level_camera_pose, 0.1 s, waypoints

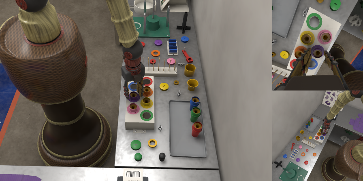R -15 994 779, 0 100 0, -90 0 -44, 51. Camera 1093, 0 78 62, 100 0 0
R496748445500600500410500456051

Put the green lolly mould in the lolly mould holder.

R510739441500600500410500456051
